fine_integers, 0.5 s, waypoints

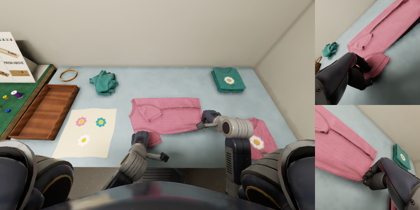R 338 -244 53, -5 0 -100, 100 1 -5, 0, tips 13 39 125, 21 49 125, 3 48 126, -12 47 121, -28 49 110. L 251 60 16, 3 0 -100, -100 0 -3, 22, tips 15 -27 124, 21 -63 126, 4 -64 125, -13 -63 122, -28 -66 109. Base. Head 0 58. Camera 99 -1 630, 53 0 -85, 0 -100 0
33786,-24353,5315,-21859,-21981,547,0,1326,3865,12497,2107,4883,12516,297,4776,12587,-1230,4687,12136,-2784,4902,10961,25094,6014,1616,-22071,22065,-355,2208,1463,-2675,12446,2085,-6324,12590,412,-6443,12527,-1268,-6306,12206,-2786,-6563,10893,0,0,0,-14,10118

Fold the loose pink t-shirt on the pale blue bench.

33818,-24347,5318,-21852,-21977,558,0,1943,7373,10753,1908,3047,11670,499,3809,12065,-1225,4711,12108,-2774,4899,10961,25551,6043,1211,-22050,22042,-344,259,1467,-3567,12447,2089,-5011,12590,413,-5459,12528,-1271,-5126,12185,-2801,-5575,10895,-7,3,0,-21,10118
